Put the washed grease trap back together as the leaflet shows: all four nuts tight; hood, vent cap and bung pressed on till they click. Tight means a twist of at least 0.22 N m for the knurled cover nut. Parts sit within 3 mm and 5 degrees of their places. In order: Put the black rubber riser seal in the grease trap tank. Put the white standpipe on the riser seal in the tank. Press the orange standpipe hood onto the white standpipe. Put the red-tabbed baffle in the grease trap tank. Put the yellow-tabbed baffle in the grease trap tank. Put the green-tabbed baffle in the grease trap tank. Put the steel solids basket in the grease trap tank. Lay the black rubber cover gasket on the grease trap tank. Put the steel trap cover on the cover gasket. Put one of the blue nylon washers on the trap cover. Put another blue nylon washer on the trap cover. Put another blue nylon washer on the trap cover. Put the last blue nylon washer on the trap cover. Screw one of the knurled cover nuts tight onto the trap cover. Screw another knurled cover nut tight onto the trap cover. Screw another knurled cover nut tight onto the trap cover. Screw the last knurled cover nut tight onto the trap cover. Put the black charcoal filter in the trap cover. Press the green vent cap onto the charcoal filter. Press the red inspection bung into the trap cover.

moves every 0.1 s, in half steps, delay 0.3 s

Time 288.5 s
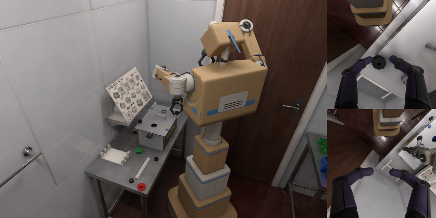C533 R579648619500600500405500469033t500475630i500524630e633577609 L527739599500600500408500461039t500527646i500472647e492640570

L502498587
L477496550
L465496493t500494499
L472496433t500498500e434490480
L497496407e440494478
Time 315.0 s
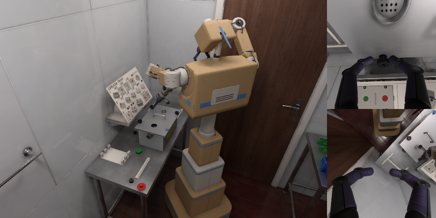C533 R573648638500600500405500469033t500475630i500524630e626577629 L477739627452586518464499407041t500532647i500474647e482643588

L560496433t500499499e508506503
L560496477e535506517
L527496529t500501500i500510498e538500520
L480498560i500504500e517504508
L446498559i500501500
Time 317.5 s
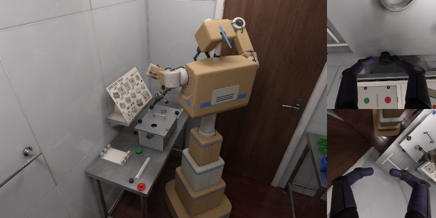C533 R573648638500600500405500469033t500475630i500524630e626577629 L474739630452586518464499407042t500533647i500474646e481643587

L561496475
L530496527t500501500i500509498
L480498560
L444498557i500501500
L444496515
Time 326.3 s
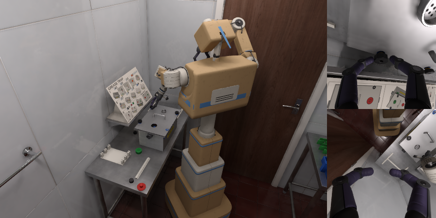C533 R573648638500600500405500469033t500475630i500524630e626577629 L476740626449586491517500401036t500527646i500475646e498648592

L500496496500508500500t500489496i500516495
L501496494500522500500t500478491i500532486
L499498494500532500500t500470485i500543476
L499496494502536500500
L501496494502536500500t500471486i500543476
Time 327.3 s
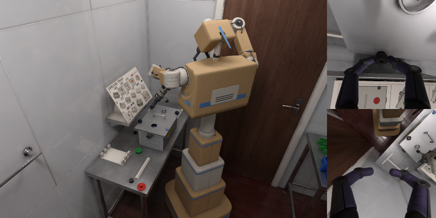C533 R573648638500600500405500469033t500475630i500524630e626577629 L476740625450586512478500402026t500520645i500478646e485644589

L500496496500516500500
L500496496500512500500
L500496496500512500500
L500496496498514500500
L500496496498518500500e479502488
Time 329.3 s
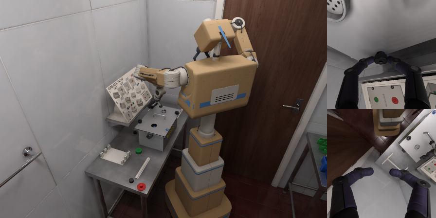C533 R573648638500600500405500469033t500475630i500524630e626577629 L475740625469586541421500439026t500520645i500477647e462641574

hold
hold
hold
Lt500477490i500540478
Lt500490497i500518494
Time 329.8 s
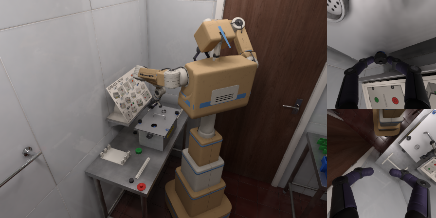C533 R573648638500600500405500469033t500475630i500524630e626577629 L475740625468586541422501438027t500520645i500477647e462641574

Lt500501500i500499500
Lt500503500i500497500
Lt500504500i500496500
Lt500509500i500493499
Lt500510501
Lt500506501i500496500
Li500499500
hold
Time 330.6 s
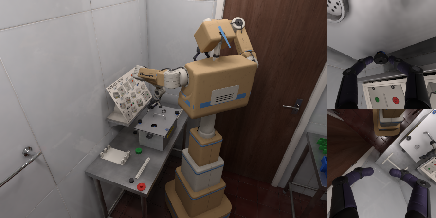C533 R573648638500600500405500469033t500475630i500524630e626577629 L475740625469586541421500438040t500527645i500471647e462641574

L502494498
L509476489
L518454478
L520434458494498495500
L514422439485498489500e474440481
L493418427475500484500e458430456
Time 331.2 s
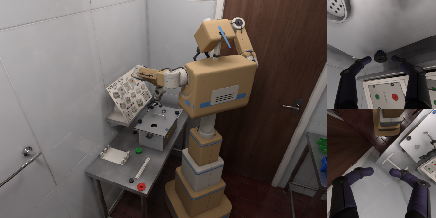C533 R573648638500600500405500469033t500475630i500524630e626577629 L477735623469586541421501439046t500531646i500469647e461639574

L471422425470500479500e448430435
L454424429468500477500
L446424433468500477500
L450420437470500477500
L459420440472498477500e482452436
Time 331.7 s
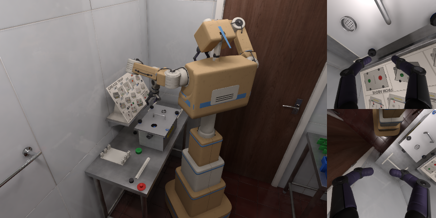C533 R573648638500600500405500469033t500475630i500524630e626577629 L471714603484597521421500439046t500531646i500469647e450623560

L472434453476498482500e495454463
L483452466481500488500e502464482
L494474483491500493500
hold
L502496496498500500500
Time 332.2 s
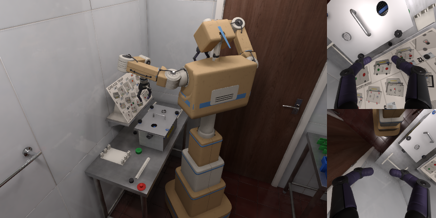C533 R573648638500600500405500469033t500475630i500524630e626577629 L463699591500600502421501438046t500531646i500469647e445611544

hold
L504496498
hold
L504496500
L506496501
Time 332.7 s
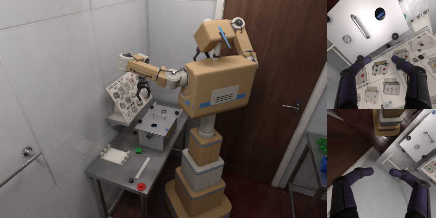C533 R572648638500600500405500469033t500475630i500524630e626577629 L463699591500600500421500438046t500531646i500469647e445611544

hold
hold
hold
B500501503
B501507513
B501517528
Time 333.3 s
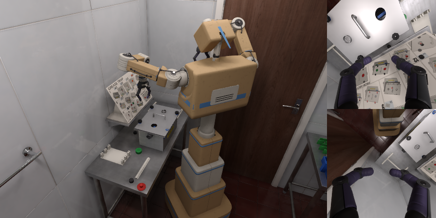C533 R572648638500600500405500469033t500475630i500524630e626577629 L463699591500600500421500438046t500531646i500469647e445611544

B501526545
B501533558
B501538566
B501540570
B501539569
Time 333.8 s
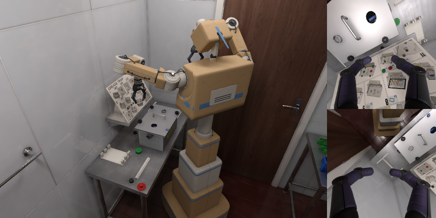C533 R553648633500600500409500458033t500475630i500524630e607577630 L450699573500600500429500429046t500531646i500469647e437611524

L506496501 B501535561
B501529551
B501520535
B500510517
hold
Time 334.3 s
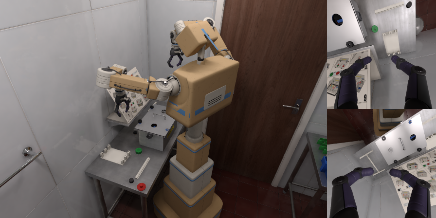C533 R516648616500600500421500439033t500475630i500524630e571577626 L429699535500600501447501415046t500531646i500469647e429610485

hold
hold
hold
hold
hold
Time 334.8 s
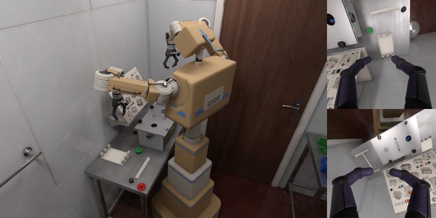C533 R513648615500600500423500436033t500475630i500524630e566577625 L429698531500600500450500414046t500531646i500469647e429610480

hold
hold
hold
hold
R502500498 L502500498
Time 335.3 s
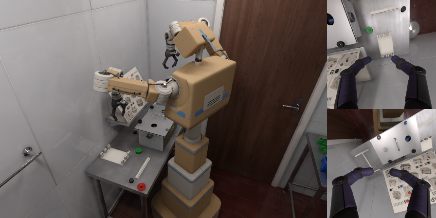C533 R513648614500600500423500436033t500475630i500524630e566577625 L428699530500600500450500414046t500531646i500469647e429611480

R504508498e496512498 L502508498e496526502
R504522498e496524498 L504520500e494550499
R506534501e496538500 L504534498e494568501
R506544501e496546502 L504544500e494572501
R504554500e496552504 L504552500e496570504
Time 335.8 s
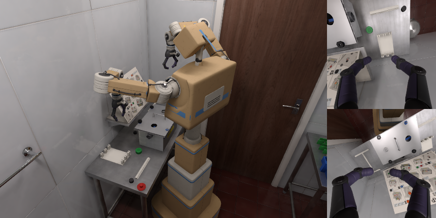C533 R512651614500600500423500436033t500475630i500524630e566579625 L428702530500600501450501414046t500531646i500469647e428616479

R504550500e496550502 L504548500e498558504
R504548498e496548502 L504546498e500550504
R506540499e496544500 L504540498e500546502
R504538498e496544500 L504538500e500542504
R504538500e496544498 L504538500e500542504
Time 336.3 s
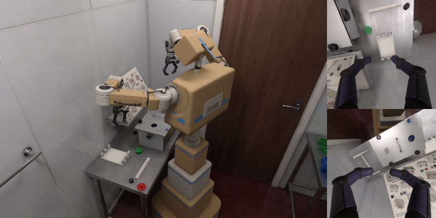C533 R513665614500600500423500436033t500475630i500524630e566592626 L428716530500600500450500414046t500531646i500469647e427632479

R504544500e496546500 L504540500e500544504
R504540500e496544498 L504538500e500544504
R504542498e496546500 L504540500e500544504
R504542498e496544498 L504540498e500544504
R504540498e496542500 L502538498e500542502
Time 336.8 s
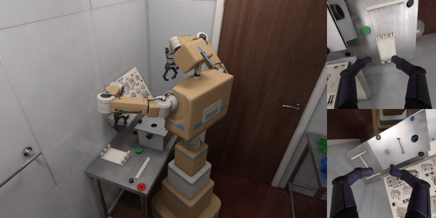C533 R513676614500600500423500436033t500475630i500524630e566603626 L428727530500600500450500414046t500531646i500469647e427643479

R504534500e496540498 L502534500e500540504
R504522500e499534492 L504522500e500532504
hold
hold
R504498498
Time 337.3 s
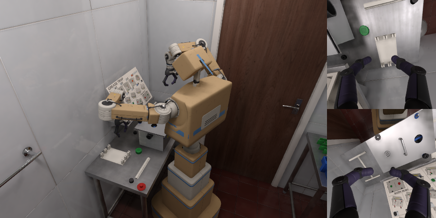C533 R512684614500600500423500436033t500475630i500524630e566613626 L428735530500600500450500414046t500531646i500469647e427654479

hold
hold
L506494499502492496500
L510490497507484491500e504490482
L515492493509476487500e507484472
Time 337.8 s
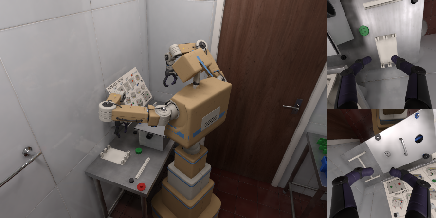C533 R513684614500600500423500436033t500475630i500524630e566614625 L428735530500600501450501413046t500531646i500469647e427654479

L519496492510470483500e507486467
L523500490510468481500e507496465
L525500492508468479500
L525504492508468479500
L525506490508468479500
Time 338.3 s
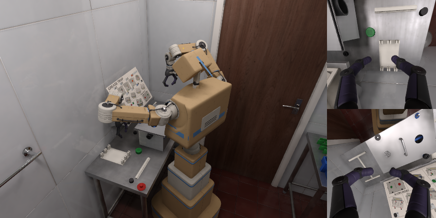C533 R513684614500600500423500436033t500475630i500524630e566614625 L432735529511599509471512405046t500531646i500469647e429652471

L525506488506468476500
L525506490504470476500
L523506492504470476500
L523506494502470476500
L521506494502470474500
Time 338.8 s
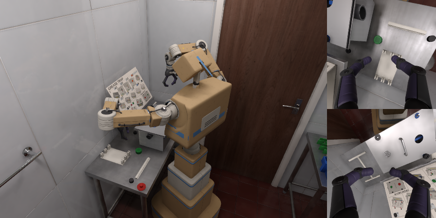C533 R513684614500600500423500436033t500475630i500524630e566614625 L438736527527594520502520402046t500531646i500469647e431657462

L516506497500472474500
L493500511500472474500
L468494525500474474500
L451490530498474474500
L443488527498474474500
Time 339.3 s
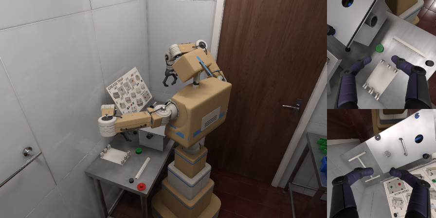C533 R513684614500600500423500436033t500475630i500524630e566614625 L440738527542585531535517408046t500531646i500469647e432661457

L445490525496474474500
L452496524496478474500
L468506523498482480500
L482512520499488488500
L493508511499494494500
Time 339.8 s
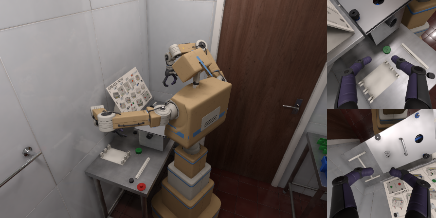C533 R513684614500600500423500436033t500475630i500524630e566614625 L427736534554575539555504416046t500531646i500469647e428662470

hold
hold
hold
hold
hold
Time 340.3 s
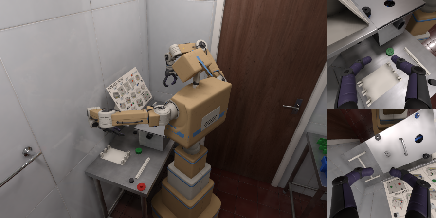C533 R513684614500600500423500436033t500475630i500524630e566614625 L424738537556572541559500420046t500531646i500469647e427663475

L504498498
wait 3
L505518513500492500500
L506542527500482498500
L501562534500474496500
L493570535502470498500
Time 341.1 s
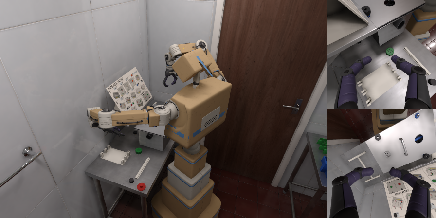C533 R513684614500600500423500436033t500475630i500524630e566614625 L424740537556572542561499421046t500531646i500469647e427665475

L483576537506466501500
L477572534508466501500
L481570536512466503500
L490572545517466508500
L507564553521470512500
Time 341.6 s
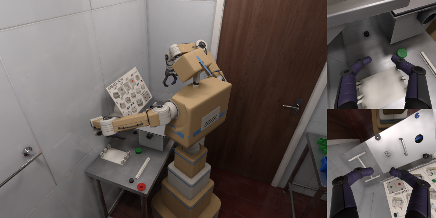C533 R513684614500600500423500436033t500475630i500524630e566614625 L421758547545569557579499438046t500531646i500469647e428678475

L523556560523474512500e523560494
L534542567519474508500e522554502
L544528570516474501500e521550510
L551518573511474493500
L555508573505476486500
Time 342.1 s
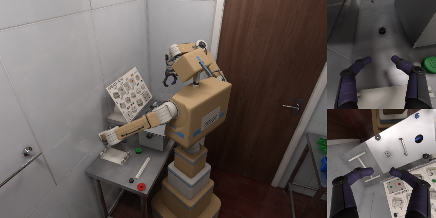C533 R513684614500600500423500436033t500475630i500524630e566614625 L423775564523560577592513462046t500531646i500469647e433694474

L555504573503480484500
L554506569501482484500
L539508554501486488500
L526508541501492494500
L514506521
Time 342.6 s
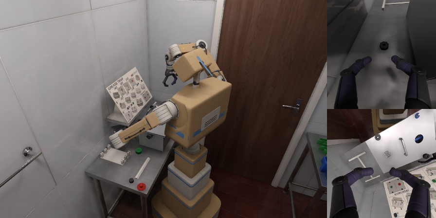C533 R513684614500600500423500436033t500475630i500524630e566614625 L435778581516555582598503479046t500531646i500469647e438704480

hold
L502496500500500500500
hold
L502498502
L503510512
L506522527
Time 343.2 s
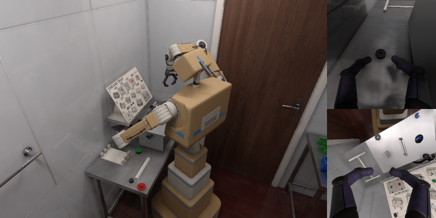C533 R513684614500600500423500436033t500475630i500524630e566614625 L438780586515554583598500482046t500531646i500469647e440707484

L507526533500498500500
L507524531
L508520525
L506512519
L503504510
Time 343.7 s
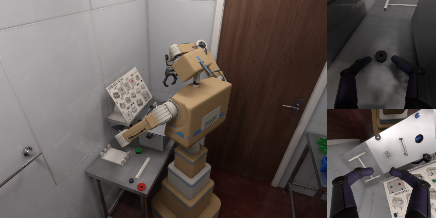C533 R513684614500600500423500436033t500475630i500524630e566614625 L439786592515554583598499483046t500531646i500469647e443711492

hold
hold
hold
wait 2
L502498498
hold
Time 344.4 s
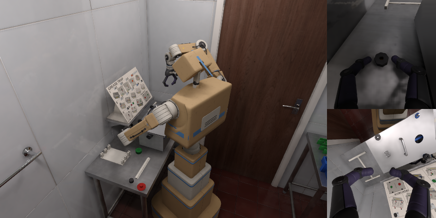C533 R513684614500600500423500436033t500475630i500524630e566614625 L439788595515554583599500483046t500531646i500469647e445712496

hold
L502496500
hold
Lt500495500i500505500
hold
Lt500495500i500505500
Lt500495500i500505500
Lt500495500i500505500
Lt500495500i500505500
Lt500498500i500505500
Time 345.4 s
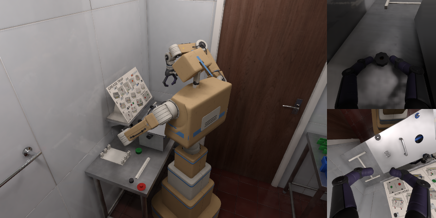C533 R513684614500600500423500436033t500475630i500524630e566614625 L439788595515554583599500483033t500525646i500475647e445713496

Lt500496499i500507498
Lt500491497i500515495
Lt500486495i500520492
hold
Lt500486495i500520493
hold
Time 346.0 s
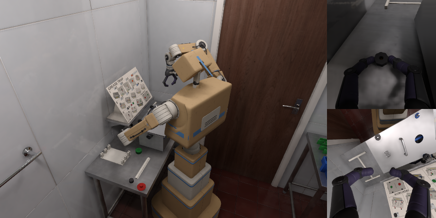C533 R513684614500600500423500436033t500475630i500524630e566614625 L439788595515554583599500483028t500522646i500478646e445713496

L502494498
L502488496
L498474480
L494462459e472474453
L488456439500502502500
L482454430500506504500
L469466427501512510500
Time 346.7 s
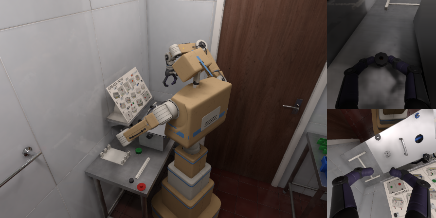C533 R513685614500600500423500436033t500475630i500524630e566614625 L438784591514554583599500483027t500522646i500478646e442710490

L457480426501518516500
L451488427498522518500
L448486429496522518500
L453478427493524511500
L458466430488524503500
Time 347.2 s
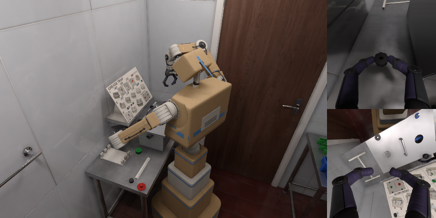C533 R513684614500600500423500436033t500475630i500524630e566614625 L429777572517556581596510472027t500522646i500478646e436700475

L468452433482524494500
L478440436479526490500
L497430445479528490500e474430522
L512422455481532492500
L524418460486534497500
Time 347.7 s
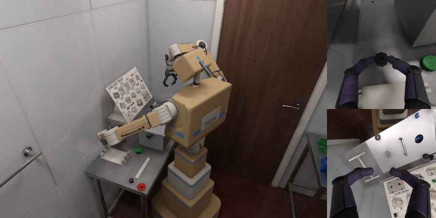C533 R513684614500600500423500436033t500475630i500524630e566614625 L419768553533565568587507451027t500522646i500478646e431687472

L529416467490536499500
L525418464494536501500
L517422463496532502500
L511434469498526502500
L506450476498520502500
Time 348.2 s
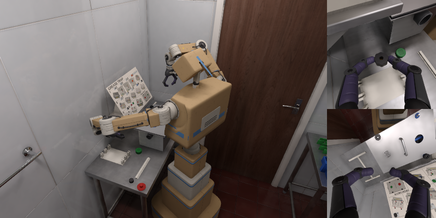C533 R513684614500600500423500436033t500475630i500524630e566614625 L423748542551571549570500428027t500522646i500478646e428670474

L505474488
hold
L506496501
hold
B499500501
